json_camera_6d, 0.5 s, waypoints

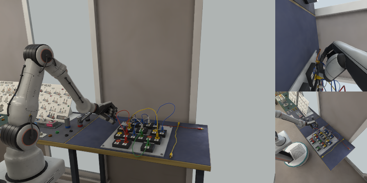R -148 208 1403, 75 62 23, 2 -38 93, 0, tips 25 52 155, 28 78 157, 9 63 91, -14 60 82, -31 58 74. Base. Camera 1477, -2 -97 -26
{"arm": {"position": [-0.148, 0.208, 1.403], "rotation": [-0.659, 0.693, 0.294, 0.019, -0.376, 0.927], "gripper": 0.000, "thumb": [0.025, 0.052, 0.155], "index": [0.028, 0.078, 0.157], "middle": [0.009, 0.063, 0.091], "ring": [-0.014, 0.060, 0.082], "little": [-0.031, 0.058, 0.074]}, "base": [0.000, 0.000, 0.000]}

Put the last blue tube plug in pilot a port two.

{"arm": {"position": [-0.105, 0.186, 1.385], "rotation": [-0.404, 0.861, 0.307, 0.231, -0.229, 0.946], "gripper": 0.000, "thumb": [0.027, 0.069, 0.146], "index": [0.030, 0.062, 0.148], "middle": [0.009, 0.064, 0.089], "ring": [-0.014, 0.061, 0.080], "little": [-0.031, 0.059, 0.073]}, "base": [0.000, 0.000, 0.000]}
